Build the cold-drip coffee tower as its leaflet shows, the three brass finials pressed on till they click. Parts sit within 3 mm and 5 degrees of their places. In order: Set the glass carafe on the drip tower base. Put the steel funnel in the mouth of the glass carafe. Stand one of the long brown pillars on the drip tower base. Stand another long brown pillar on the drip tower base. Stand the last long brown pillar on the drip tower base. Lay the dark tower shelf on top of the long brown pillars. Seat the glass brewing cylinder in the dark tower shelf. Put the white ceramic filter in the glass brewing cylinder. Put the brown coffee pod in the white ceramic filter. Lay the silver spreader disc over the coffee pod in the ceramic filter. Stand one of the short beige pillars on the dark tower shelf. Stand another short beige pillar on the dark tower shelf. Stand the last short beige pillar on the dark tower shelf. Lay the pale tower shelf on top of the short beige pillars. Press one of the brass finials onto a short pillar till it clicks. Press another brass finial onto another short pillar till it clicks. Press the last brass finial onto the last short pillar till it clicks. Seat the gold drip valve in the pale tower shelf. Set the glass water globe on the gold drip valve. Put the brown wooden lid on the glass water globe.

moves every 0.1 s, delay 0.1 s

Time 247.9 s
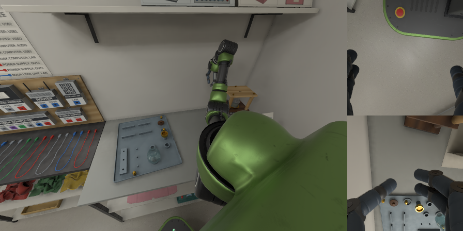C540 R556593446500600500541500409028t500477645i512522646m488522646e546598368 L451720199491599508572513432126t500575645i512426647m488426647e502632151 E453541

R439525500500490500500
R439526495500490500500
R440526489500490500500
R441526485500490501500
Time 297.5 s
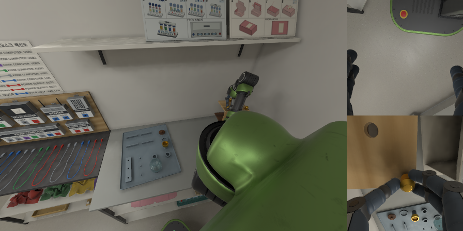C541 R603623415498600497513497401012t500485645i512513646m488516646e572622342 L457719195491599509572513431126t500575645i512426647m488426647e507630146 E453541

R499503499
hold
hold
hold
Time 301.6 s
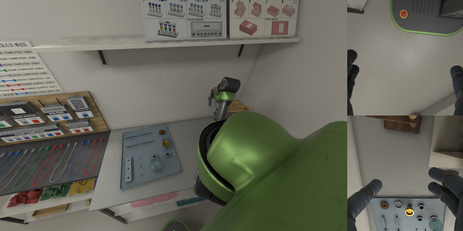C541 R568625407503599510533508406066t500458646i512541647m488540647e553638335 L457719194491599509572513431126t500575645i512426647m488426647e507630146 E453541

R444533488494490502500
R444534488494490502500
R443534488493490501500
R443533488493490501500
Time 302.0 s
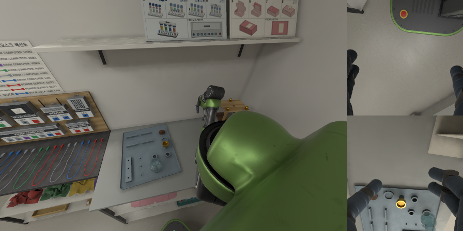C541 R548637404501600502544502410066t500458646i512541647m488540647e543645329 L457719195491599509572513431126t500575645i512426647m488426647e507630146 E453541

R444533487495491501500
R444534487498491501500
R444533487500491501500
R444533486501490500500
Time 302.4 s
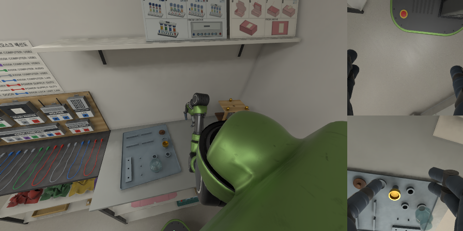C541 R529649399500600498554498416066t500458646i512541647m488540647e534650321 L457719195491599509572513431126t500575645i512426647m488426647e507630146 E453541

R444533486501490500500
R444534487501490500500
R444533487501491501500
R444534487501491501500
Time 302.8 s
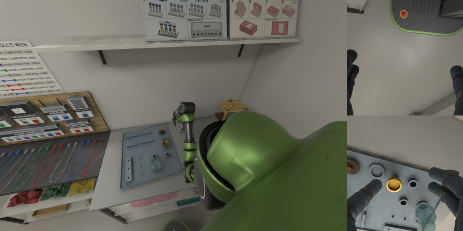C541 R509661395501600499563499423066t500458646i512541647m488540647e528655312 L457719195491599509572513431126t500575645i512426647m488426647e507630146 E453541

R446535487501491501500
R449537488501491501500
R460541491501492501500
R472544493501493501500
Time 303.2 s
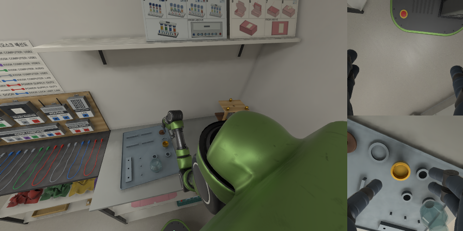C541 R491674392500600500571500430066t500458646i512541647m488540647e524657305 L457719195491599509572513431126t500575645i512426647m488426647e507630146 E453541

R485540496
R494531497
R498518499
R500508499500500500500
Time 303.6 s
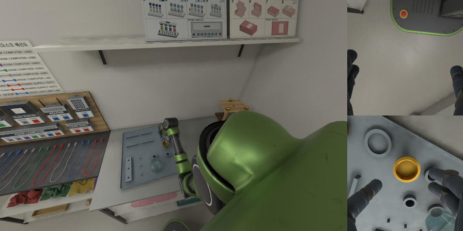C541 R487686391500600500574500433066t500458646i512541647m488540647e524658301 L457719195491599509572513431126t500575645i512426647m488426647e507630146 E453541

hold
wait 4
R501499500
hold
hold
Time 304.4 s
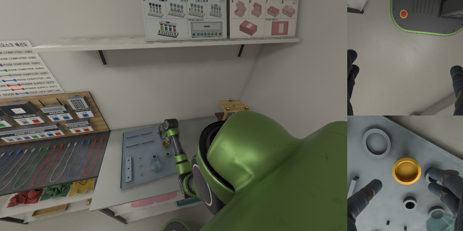C541 R487687391500600500574500433066t500458646i512541647m488540647e524658301 L457719195491599509572513431126t500575645i512426647m488426647e507630146 E453541

hold
R501507499
R501515498
R501522498
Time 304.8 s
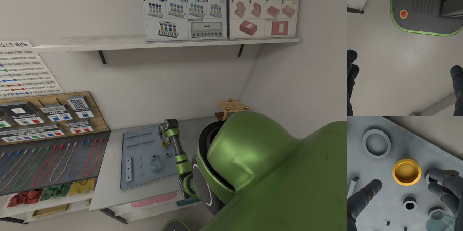C541 R487689391500600500574500432066t500458646i512541647m488540647e525659300 L457719195491599509572513431126t500575645i512426647m488426647e507630146 E453541

R500522499
R500519499
R500516499
R500510499
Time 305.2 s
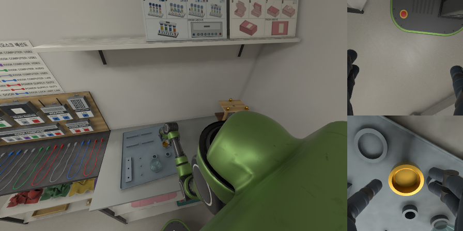C541 R487696391500600500574500432066t500458646i512541647m488540647e525659298 L457719195491599509572513431126t500575645i512426647m488426647e507630146 E453541

hold
hold
Rt500504500i500496500m500496500
Rt500512500i500488500m500488500
Ri500488500
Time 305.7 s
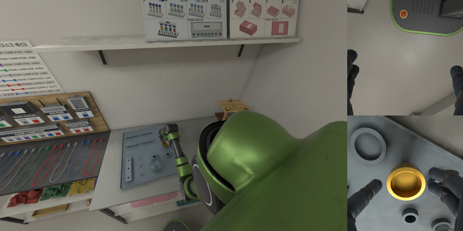C541 R487698391500600500574500432063t500459646i512539647m488539647e525659298 L457719195491599509572513431126t500575645i512426647m488426647e507630146 E453541

Rt500508500i500493500m500493500
Rt500505499i500496499m500496499
Rt500509498i500494499m500494499
Rt500513496i500490498m500490498
hold
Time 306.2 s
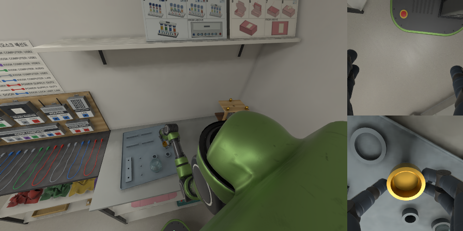C541 R487698391500600500574500433045t500469645i512531646m488531647e525659298 L457719195491599509572513431126t500575645i512426647m488426647e507630146 E453541

Rt500513497i500489498m500489498
Ri500488498
hold
hold
R500489499
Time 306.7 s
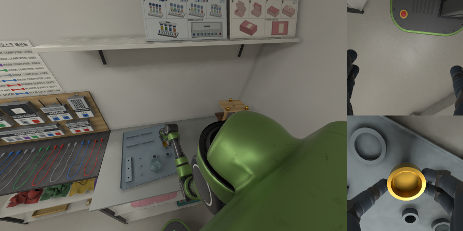C541 R487698391500600500574500432044t500470645i512531647m488530647e525659298 L457719195491599509572513431126t500575645i512426647m488426647e507630146 E453541

R500477499
R500461500
R502449501
R507441504
